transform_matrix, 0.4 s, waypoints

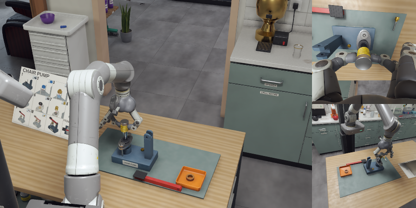R 678 2 187, 0 1 -100, 23 97 1, 28, tips 0 -28 158, 30 106 171, 0 24 160, -30 95 176. Camera -760 -340 1285, 83 11 -55, 13 -99 -1
matrix: -0.973 0.231 -0.001 0.678 0.231 0.973 0.009 0.002 0.003 0.009 -1.000 0.187; gripper: 0.028; thumb: 0.000 -0.028 0.158; index: 0.030 0.106 0.171; middle: 0.000 0.024 0.160; ring: -0.030 0.095 0.176

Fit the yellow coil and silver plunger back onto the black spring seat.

matrix: -0.973 0.231 0.001 0.679 0.231 0.973 0.010 0.001 0.001 0.010 -1.000 0.149; gripper: 0.013; thumb: 0.000 -0.020 0.154; index: 0.030 0.108 0.170; middle: 0.000 0.010 0.154
